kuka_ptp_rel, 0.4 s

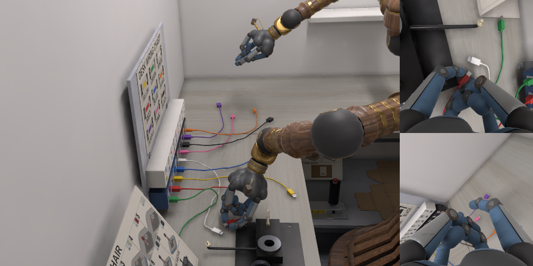R joints 88 110 -101 126 52 -32 -116, 701 -466 244, 78 5 -63, -63 -4 -78, 0, tips 0 27 137, 22 0 179, 0 -26 93, -23 1 179. L joints 51 100 -120 123 50 -76 -55, 656 338 17, 41 36 -84, 63 55 55, 0, tips 0 -27 137, 19 1 179, 0 26 93, -19 1 179. Torso joints 185. Base. Camera 508 1443 962, 17 -85 -49, -98 -17 -6

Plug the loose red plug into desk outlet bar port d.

R: PTP_REL {A1 0.09, A2 0.01, A3 0.04, A4 0.06, A5 -0.01, A6 0.02, A7 0.00}
L: PTP_REL {A1 0.00, A2 0.04, A3 0.04, A4 0.14, A5 0.00, A6 -0.09, A7 0.10}
L: SET_index({index_x -19.7, index_y 1.0, index_z -12.3})
L: SET_ring({ring_x 23.8, ring_y -0.2, ring_z -15.1})
